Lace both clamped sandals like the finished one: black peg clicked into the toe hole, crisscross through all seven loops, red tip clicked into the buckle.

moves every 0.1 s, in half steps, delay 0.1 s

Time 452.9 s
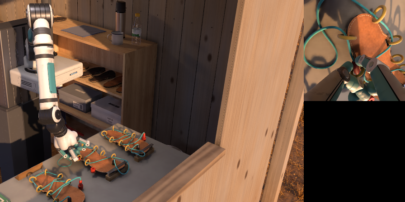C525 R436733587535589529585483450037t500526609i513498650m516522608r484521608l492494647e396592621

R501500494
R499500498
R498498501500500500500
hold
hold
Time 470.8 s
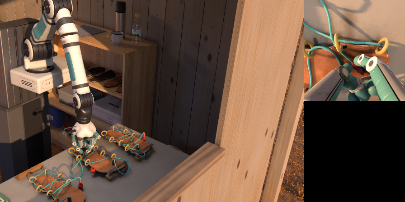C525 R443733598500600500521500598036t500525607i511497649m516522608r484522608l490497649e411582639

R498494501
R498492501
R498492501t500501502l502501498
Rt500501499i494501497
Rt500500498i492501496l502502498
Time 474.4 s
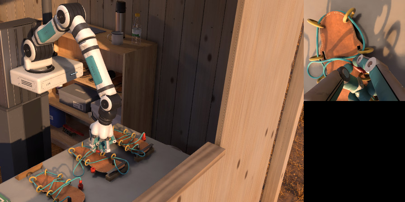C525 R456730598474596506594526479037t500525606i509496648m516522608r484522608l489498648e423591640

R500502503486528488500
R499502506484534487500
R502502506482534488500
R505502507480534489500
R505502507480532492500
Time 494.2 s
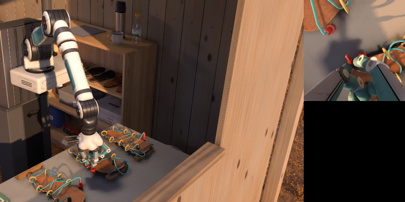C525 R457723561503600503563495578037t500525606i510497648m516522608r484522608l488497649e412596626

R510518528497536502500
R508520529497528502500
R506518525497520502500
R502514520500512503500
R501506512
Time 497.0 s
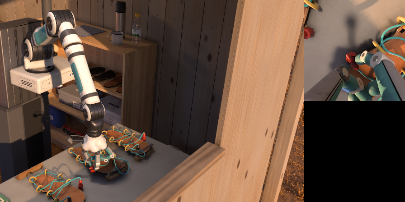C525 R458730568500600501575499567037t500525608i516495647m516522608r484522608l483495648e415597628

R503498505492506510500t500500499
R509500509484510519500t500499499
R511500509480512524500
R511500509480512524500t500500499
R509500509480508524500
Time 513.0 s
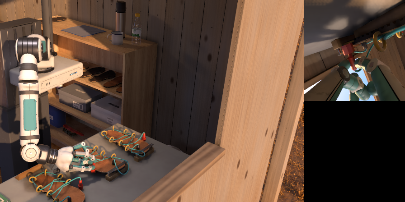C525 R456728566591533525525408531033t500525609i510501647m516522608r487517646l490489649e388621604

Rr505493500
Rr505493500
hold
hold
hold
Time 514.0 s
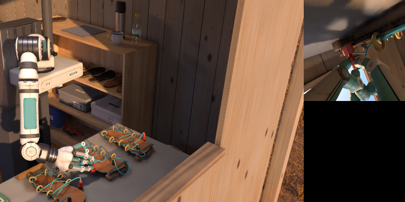C525 R455728566590536525528409530031t500525609i510499648m516522608r491516650l493489648e388619604

Rl501499499
Ri497501499l501498500
Rl502498500
Ri505498500l495499500
Ri508497501l491499501
Ri508497501l491500501
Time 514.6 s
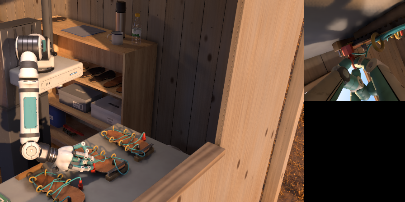C525 R455728566589537525529409530031t500525609i512498648m516522608r493516650l491487648e388619605

Ri505498500l495502500
Ri501499499l498505499
Ri499499499l499506499
Ri499499499l499505499
hold
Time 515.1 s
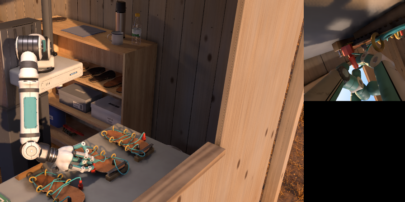C525 R455728566589537525529409530030t500525609i516496647m516522608r493516650l485493647e388619605

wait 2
R498504501500500503500i500499500
R497504500
R496506501
R496506501500500503500
R496506501
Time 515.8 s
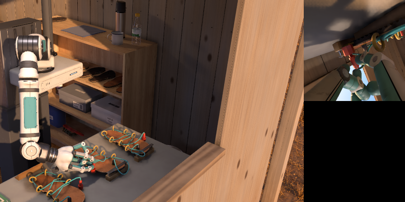C525 R454729566589538525530410530031t500525609i515495647m516522608r494517650l485494647e388619604

R497506500r503481492
R497506500500500503500r503483493
Rr501478490
Rr500477490
hold
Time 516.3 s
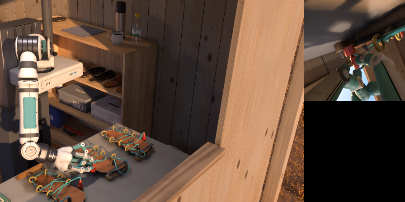C525 R454729566589539525531410531031t500525609i515495647m516522608r492516650l485494647e388619604

hold
Rr504481491
Rr503480490
hold
R499510506501500504500r503479490
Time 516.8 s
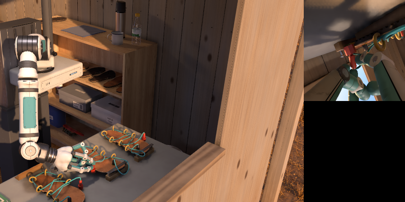C525 R454728565589538525530410531030t500525609i515495647m516522608r488511649l485494647e388619604

R501512504r503480490
R501512504499500506500
R501512504
R500512507502500506500
R502514506502500506500
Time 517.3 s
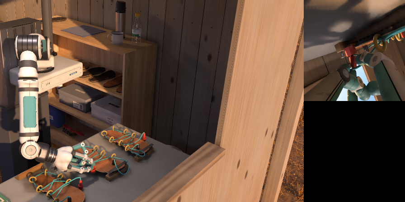C525 R454729566588540525532411531031t500525609i515495647m516522608r486511649l485494647e388618605

hold
R501512504
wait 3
R500512507
R501514509
R502514510501500504500
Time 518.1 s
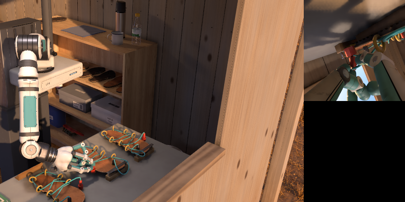C525 R454729566588541525533411531032t500525609i515495647m516522608r485511650l485494647e388618605

R501514512
R501512512
R501512512
hold
hold
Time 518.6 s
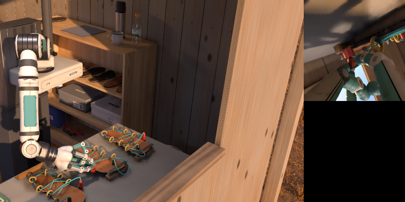C525 R453729567588541524533411531033t500525609i515495647m516522608r482512650l485494647e388617605

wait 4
R502508506
R502504503
R502500503
R501498502501500504500
R500500503
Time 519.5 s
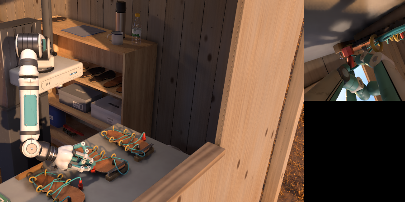C525 R454728567588542524534411531032t500525609i515495647m516522608r483509649l485494647e388616606

Rl499501500
Rl499502500
Rl499503500
Rr494498498l499504499
Rr493506500l499504499
Rr496508500l500503499
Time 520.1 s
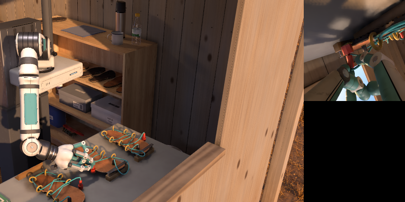C525 R454728567587543524535412531032t500525609i515495647m516522608r482507648l484495647e389616606

Rr500511500l501501500
Rr501512500l501498500
Rr498512501
Rr495512501
Rr494511501
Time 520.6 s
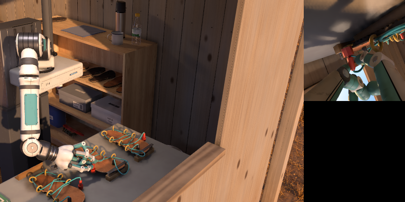C525 R454729567587543524535412531041t500525609i515495647m516522608r479525649l485495646e389616606

Rr494511500
Rr494511500
Rr494511499
Rr493511499
Rr493511499
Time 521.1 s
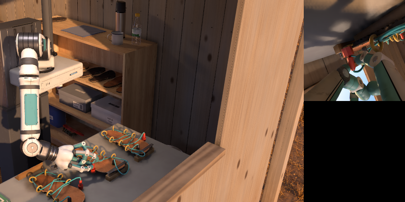C525 R454729567587543524535412531053t500525609i515495647m516522608r470541649l485495646e389616606

R500498503500496503500r492511498
R499492498500482514500r494509498
R500486493501470526500
R501482492500464534500
R503484493498464538500r499501500
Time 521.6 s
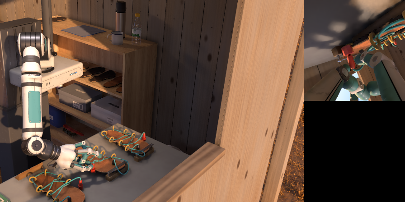C525 R453727566576553537541416536062t500525609i515495647m516522608r462552647l485495646e390615606

R503484493489468540500
R504484495482472540500
R508482497476476539500
R510486498469480536500
R509486499465482534500
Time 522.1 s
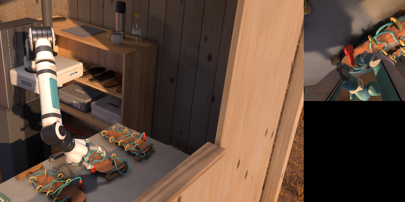C525 R454724564537583541556445562063t500525609i515495647m516522608r461553647l485495646e402608613

R510488503461482532500
R511492509460482530500
R513496515460482530500
R514500520459484529500
R515502521461486525500
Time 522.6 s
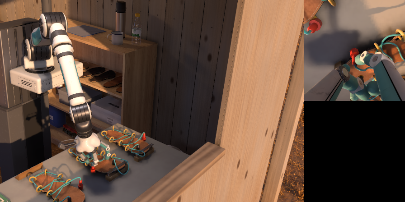C525 R456724565507599511554487583063t500525609i515495647m516522608r461553647l485495646e411596625

R510502515476492514500
R505500507
hold
hold
hold
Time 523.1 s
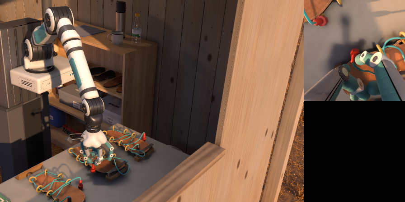C525 R458724567500600500552499586063t500525609i515495647m516522608r461553647l485495646e414594629

R497498502
R496498501
hold
hold
hold
R500498500
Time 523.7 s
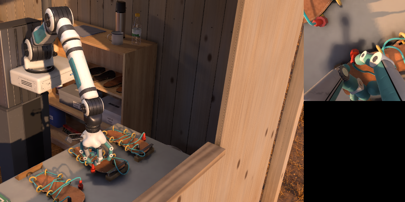C525 R457724566500600501552499586063t500525609i515495647m516522608r461553647l485495646e413593629

R499498498501500502500
hold
hold
hold
Ri492503499l508503499
hold
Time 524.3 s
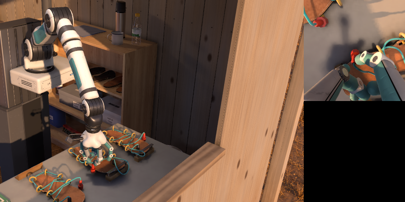C525 R457724566500600501552499586063t500525609i514495647m516522608r461553647l486495646e414594628

Ri492503498l508503499
hold
hold
hold
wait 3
R497500507
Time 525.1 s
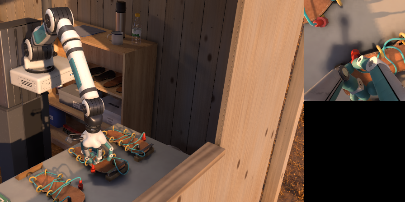C525 R458724566500600501552499586063t500525609i507498646m516522608r461553647l492498646e414594629

R497500510499500498500
R496502508
R496504505
R497506502l502500500
R497508502i499500500l502500500
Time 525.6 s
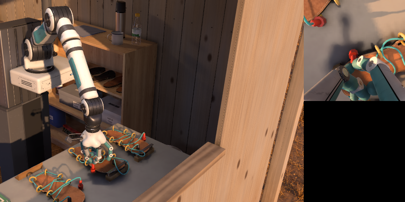C525 R457725567501600500552499586063t500525609i507498645m516522608r461553647l494498645e413593629

R497510502l503500500
R498512504i497499500l502499500
R496516505i495498499
R496518505i494497499l500497501
Ri493496498l499497501
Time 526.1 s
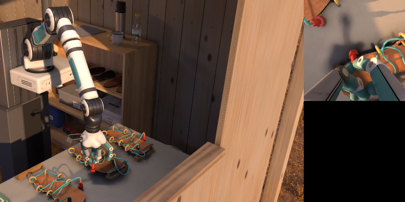C525 R457725567501600500552500586063t500525609i507499646m516522608r461553647l495499645e414594629

Ri492496497l499497501
Rl500497500
hold
hold
R496514501
hold
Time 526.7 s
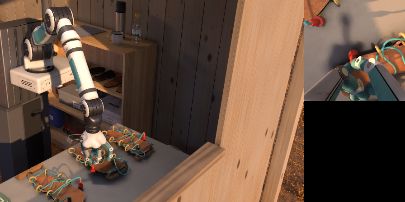C525 R457725567501600500552500586063t500525609i505497646m516522608r461553647l493497646e414594629

R496516501i501502499l502502499
Ri502503499l504503499
R497518502i503503499l505503499
R496516505l505502499
Ri499500500l504500500
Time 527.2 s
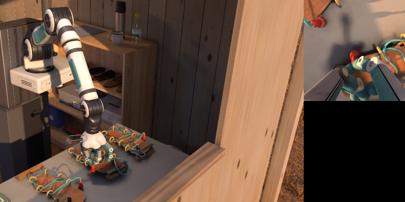C525 R457726566501600500552500585063t500525609i508500645m516522608r461553647l495500645e414594628

Ri496497500l502498501
hold
R494518509
R494520509
R494522509
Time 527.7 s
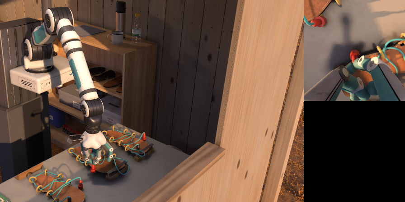C525 R458726567501600500552500586063t500525609i508499646m516522608r461553647l496499645e414594628

R492522510
hold
hold
R494518509
R493514507
R495510506
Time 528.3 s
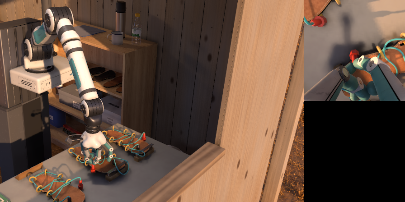C525 R458725567501600500552500586063t500525609i508498646m516522608r461553647l496498646e414594629

R495506506i497500499l497500499
R495502503i495499498l494499501
R495498503i493500497l492499501
R498492501i493500497l494499501
R500490500i498500499l498500500
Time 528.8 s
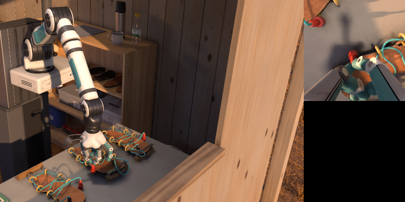C525 R457725567500600501552499586063t500525609i506498645m516522608r461553647l492498646e414594629

Ri501500500l503501499
Ri503500501l505501499
Rl505501499
hold
Ri508498501l492497501
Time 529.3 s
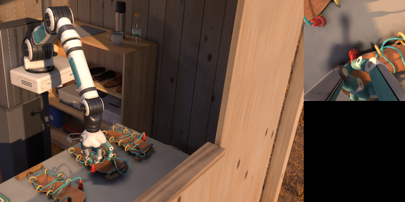C525 R457724567500600501552499586063t500525609i506498645m516522608r461553647l491498646e413593629

Ri508498501l492497501
R498498501i508498501l492497501
Ri509497501l493497500
hold
hold
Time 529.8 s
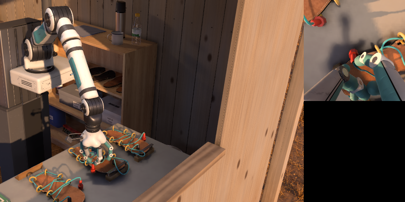C525 R457724567500600501552499586063t500525609i514496646m516522608r461553647l484495647e413593629

hold
hold
hold
hold
R493486500
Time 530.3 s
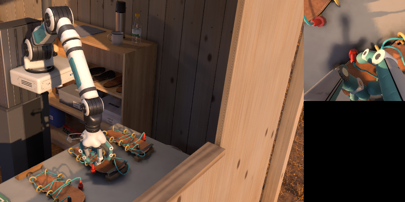C525 R457724567500600501552499586063t500525609i519494647m516522608r461553647l480494646e413593629

R488476501
hold
R496494501
hold
hold
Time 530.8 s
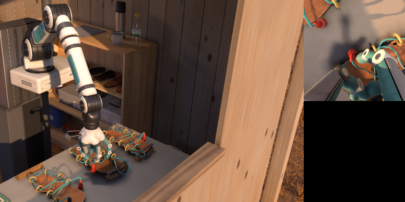C525 R456721567500600501552499586063t500525609i519494647m516522608r461553647l480494646e412591630

R498462501
R497426502
R490410507
R480416514
R470422523
